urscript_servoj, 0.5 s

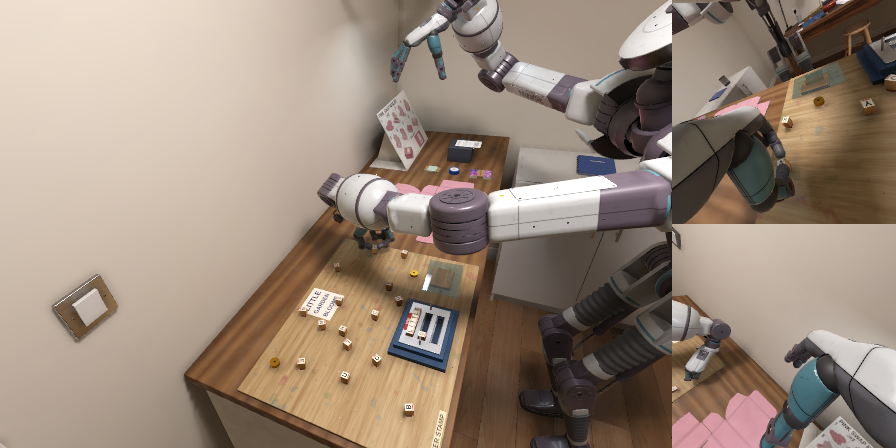R joints 115 60 -47 115 -101 107 -134, 620 -311 1375, 0 0 -100, 100 0 0, 119, tips 21 -14 152, 30 130 154, 6 130 155. L joints 106 9 -98 55 121 -97 -121, 743 -39 892, 0 0 -100, 97 24 0, 3, tips 24 -40 133, 27 -73 135, 9 -54 87. Torso joints 474. Base. Camera 642 915 1644, 19 -81 -56, -98 -18 -8
servoj([2.0027, 1.0541, -0.8175, 2.0031, -1.7683, 1.8600, -2.3359]) # right
rq_move(0) # right
set_thumb([0.021, -0.014, 0.152]) # right
set_index([0.030, 0.130, 0.154]) # right
set_middle([0.006, 0.130, 0.155]) # right
servoj([1.8427, 0.1637, -1.7076, 0.9527, 2.1046, -1.6977, -2.1195]) # left
rq_move(249) # left
set_thumb([0.024, -0.040, 0.133]) # left
set_index([0.027, -0.073, 0.135]) # left
set_middle([0.009, -0.054, 0.087]) # left
set_torso([0.474])
set_base([0.000, 0.000, 0.0000])

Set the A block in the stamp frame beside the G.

servoj([2.0060, 1.0491, -0.8190, 2.0039, -1.7695, 1.8639, -2.3320]) # right
servoj([1.9092, 0.3533, -1.6844, 1.1924, 2.1965, -1.5588, -1.8144]) # left
rq_move(255) # left
set_thumb([0.025, -0.048, 0.130]) # left
set_index([0.028, -0.066, 0.132]) # left
set_middle([0.009, -0.054, 0.080]) # left
set_base([0.000, 0.000, -0.0001])
